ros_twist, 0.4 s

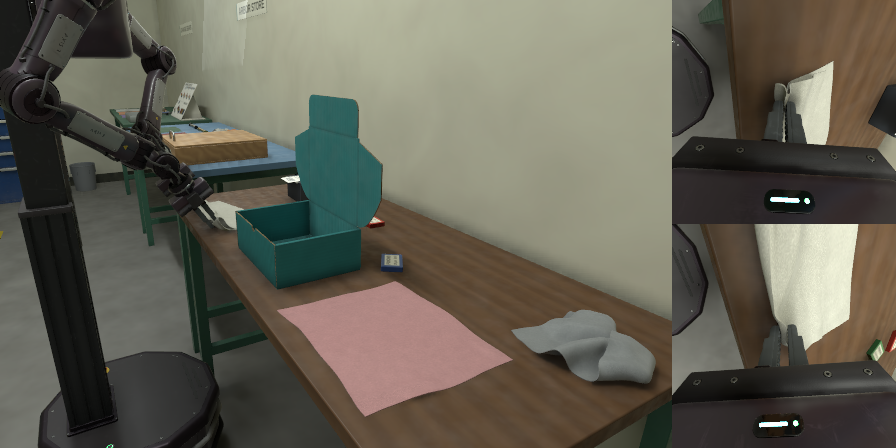R 280 -88 24, 53 0 -85, 85 0 53, 9. L 280 141 24, 53 0 -85, 85 1 53, 3. Base. Camera -9 -1341 446, 46 83 -33, 87 -49 0

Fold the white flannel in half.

right_twist: {linear: {x: -0.003, y: -0.001, z: 0.003}, angular: {x: 0.00, y: 0.00, z: 0.00}}
right_gripper: {position: 0.024}
left_twist: {linear: {x: -0.005, y: -0.001, z: 0.004}, angular: {x: 0.00, y: 0.00, z: 0.00}}
left_gripper: {position: 0.017}
cmd_vel: {linear: {x: 0.000, y: 0.000}, angular: {z: 0.000}}
